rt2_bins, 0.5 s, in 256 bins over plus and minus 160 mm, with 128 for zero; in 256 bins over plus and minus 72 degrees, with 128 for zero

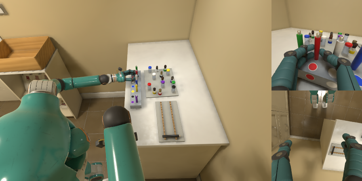R 336 -79 1079, 0 0 -100, 0 100 0, 126, tips 0 -75 146, 12 74 147, -12 74 147. L 485 553 860, 99 6 -12, 6 -100 2, 9, tips 0 13 145, 12 -12 146, -12 -13 146. Base. Camera 367 -309 1670, 8 66 -75, 98 -20 -7

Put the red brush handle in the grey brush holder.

0 128 128 128 128 128 128 0 128 128 128 128 128 128 128 128 128 128 128 128 128 128 128 225 128 139 131 128 119 131 128 119 131 128 128 128
